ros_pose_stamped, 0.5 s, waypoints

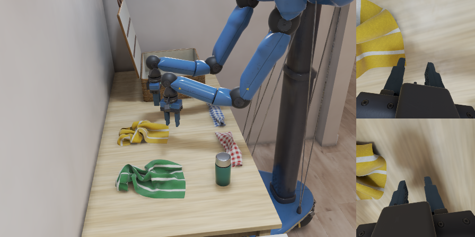R 566 -174 96, 0 0 -100, -23 -97 0, 33. L 510 47 90, 0 0 -100, -89 46 0, 39. Base. Camera 615 1393 926, -8 -85 -52, -99 13 -6
right_pose: {position: {x: 0.5663, y: -0.1744, z: 0.0958}, orientation: {x: -0.993, y: 0.117, z: 0.000, w: 0.000}}
right_gripper: {position: 0.0329}
left_pose: {position: {x: 0.5104, y: 0.0472, z: 0.0896}, orientation: {x: 0.518, y: -0.855, z: -0.001, w: 0.001}}
left_gripper: {position: 0.0389}
base: {forward: 0.0000, left: 0.0000, turn_left: 0.000}

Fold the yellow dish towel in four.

right_pose: {position: {x: 0.6244, y: -0.1264, z: 0.0941}, orientation: {x: -0.985, y: -0.174, z: 0.000, w: -0.003}}
left_pose: {position: {x: 0.5492, y: 0.0620, z: 0.0686}, orientation: {x: 0.365, y: -0.931, z: 0.000, w: 0.000}}
